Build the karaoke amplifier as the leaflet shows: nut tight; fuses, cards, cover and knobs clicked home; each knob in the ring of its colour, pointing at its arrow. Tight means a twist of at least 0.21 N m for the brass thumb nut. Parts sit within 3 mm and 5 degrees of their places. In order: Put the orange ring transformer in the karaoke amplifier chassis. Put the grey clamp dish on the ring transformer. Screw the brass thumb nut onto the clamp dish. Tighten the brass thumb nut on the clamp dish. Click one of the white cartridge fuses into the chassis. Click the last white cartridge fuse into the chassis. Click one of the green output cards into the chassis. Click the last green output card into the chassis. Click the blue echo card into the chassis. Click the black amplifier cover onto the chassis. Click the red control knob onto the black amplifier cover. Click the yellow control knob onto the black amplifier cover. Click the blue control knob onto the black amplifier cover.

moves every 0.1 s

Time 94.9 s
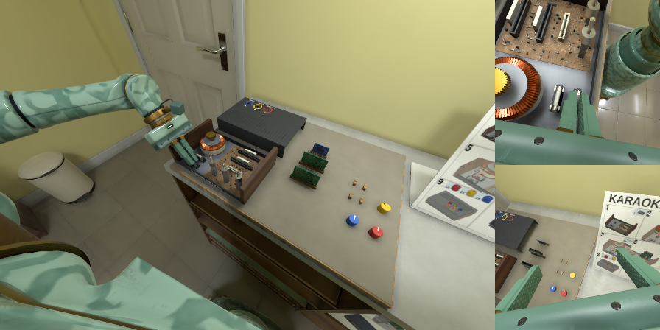C549 R602521290504571571600500493110e634536215 L462592334549581468444501417005e384540302 E524549

L501498499
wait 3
L500499499
hold
hold
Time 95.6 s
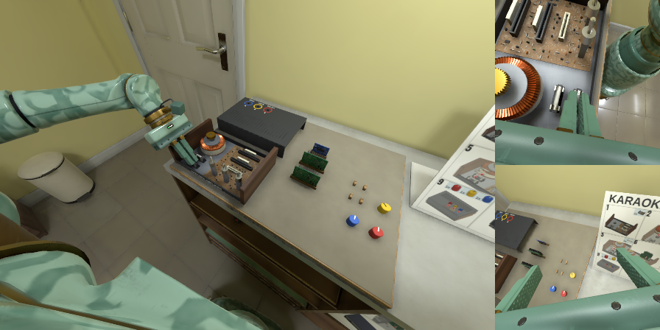C549 R602521290504571571600500493110e634536215 L462592334548582468444501417005e384540302 E524549

hold
R500500499500500500460 L500499499500500500510
R500500499500500500460 L500499499500500500509
R500500499500500500460
R500500500500500500460
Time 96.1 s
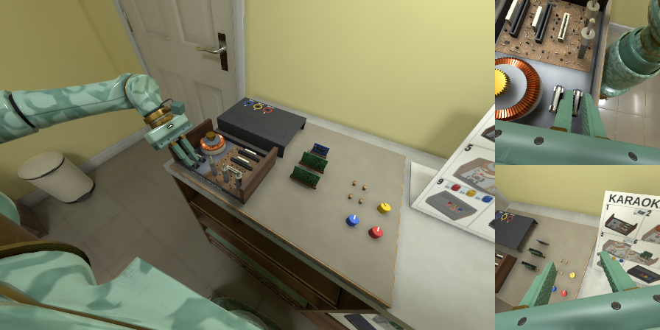C549 R602521290504571571600500493065e634536215 L462592334548582468444500417014e384540302 E524549

R500500500500500500467 L500500500
hold
R496503501500498500500 L500495500
R487511506500493500500 L500484500
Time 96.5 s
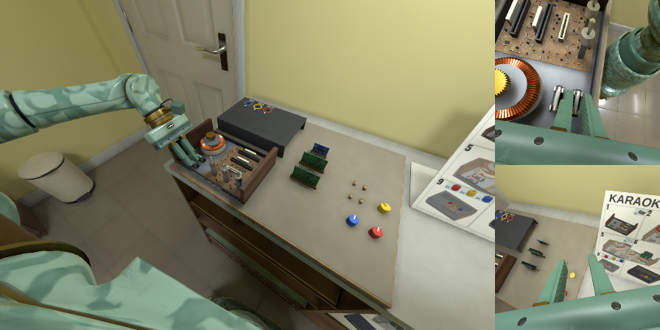C549 R602522290504571570600500494032e634536216 L462592334548582468444500417014e384539302 E524549

R476521512500486500500 L501470500
R467530517500480500500 L501459500
R460537521500477500500 L500451500
R456540522500475500500 L500446500
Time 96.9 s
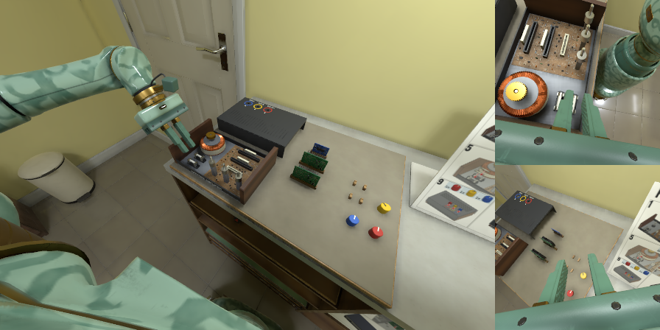C549 R589533297486571569598500520032e632546221 L463576334548582469445501417014e384537302 E524549

R455541522500474501500e487537524 L499444504499499500500
R456541522501473501500 L496447512499496498500
R456541522501473501500 L492456524498492496500
R455541521500474500500 L486471539497488495500
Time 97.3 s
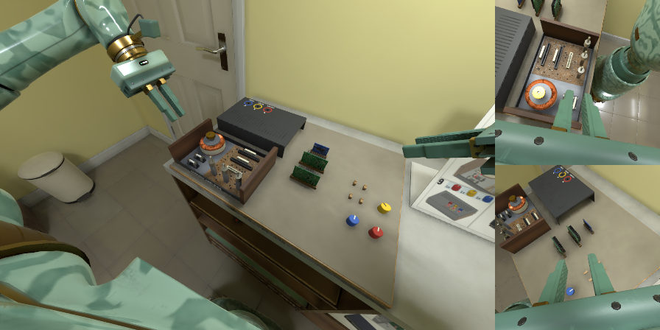C549 R571551307461571559584500555032e626560231 L461554339552580471450501414014e386533304 E524549

R456542521500475500500 L482485549496485493500
R459542520500477500500 L482496552496484492500
R464540517500481500500 L483502548497485493500
R473535514501487500500e481519514 L486508538499488495500
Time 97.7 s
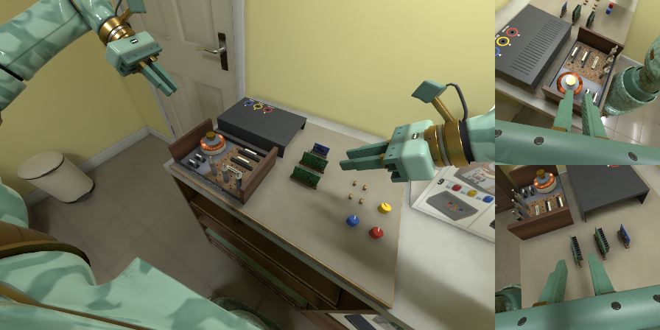C549 R554568315444571543561500579032e618569240 L453550359565572478469500405014e390533308 E524549

R482527510501492500500 L491510526500491497500
R491514504 L496507513
hold
hold
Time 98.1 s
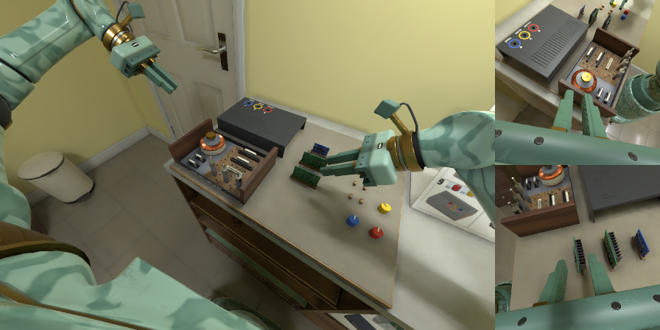C549 R549576318441571539555500583032e614573242 L451553367569571483476500403014e392534309 E524549

R501499500 L499500499
R499502502
R494511505
R489519507
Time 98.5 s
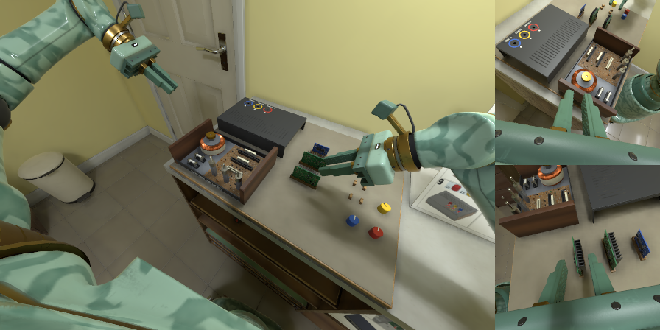C549 R548578319441571539555500583032e613574243 L451553367569571484476501403014e391534309 E524549

R487522509500501500500
R486521509
R488518508
R490513506
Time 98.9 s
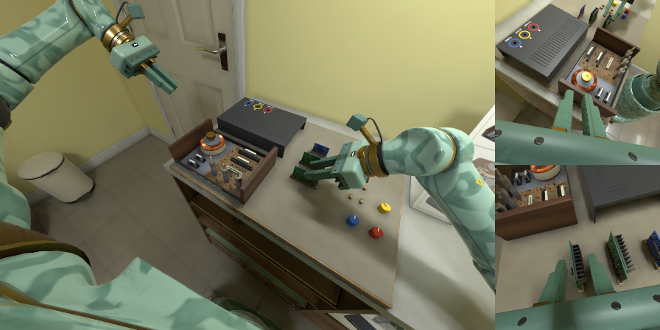C549 R543586322442571540556500583032e609578244 L451553367569571484476500403014e391534309 E524549

R495506503
hold
hold
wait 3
R500498499
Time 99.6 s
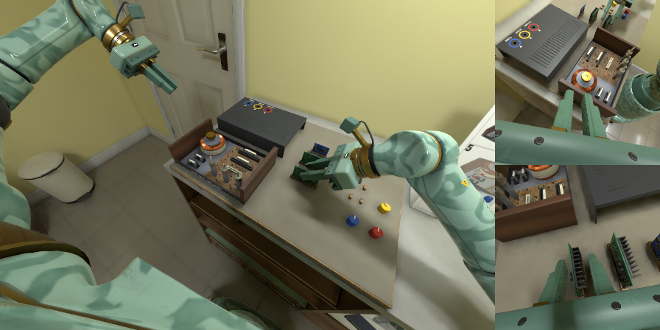C549 R541588323442571540556500583032e607579245 L451553367569571484476500403014e391534309 E524549

hold
hold
hold
R500500500500500500468
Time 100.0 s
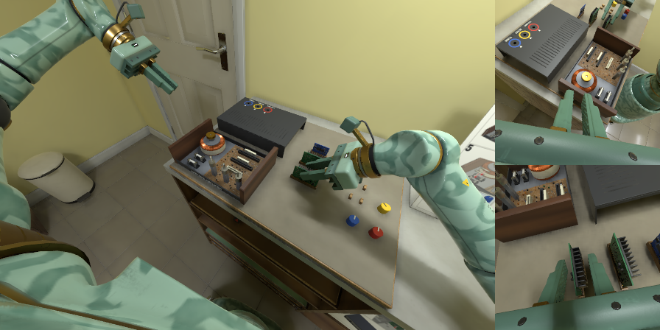C549 R541588323442571540556500583029e608579245 L451553367569571484476500403014e391534309 E524549

hold
hold
hold
R500496499
R500487499
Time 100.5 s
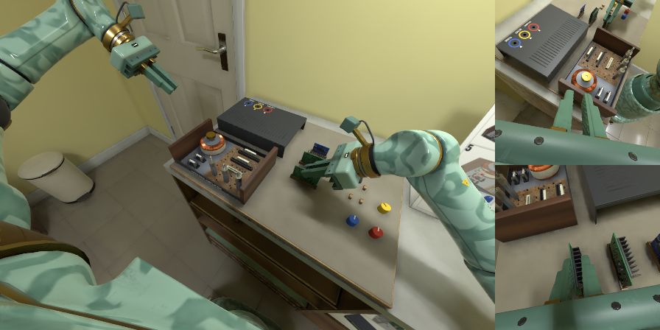C549 R541588323442571540556500583013e608579245 L451553367569571484476500403014e391534309 E524549

R499474500
R496461502
R488455507e494477525
R474459515e482478534
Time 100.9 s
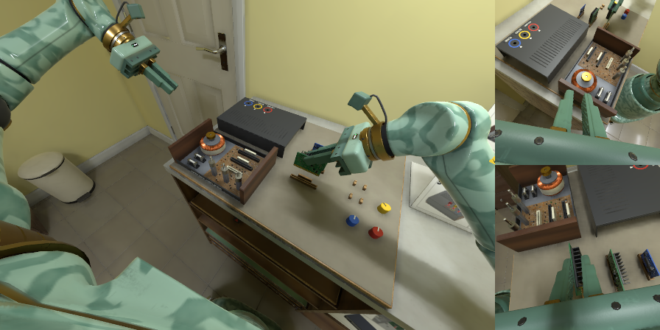C549 R540576324442571540556500583013e607571252 L451553367569571484476501403014e391534309 E524549

R461468522e472479539
R453482527e465484537
R449494529e459490533
R448503530e456494528
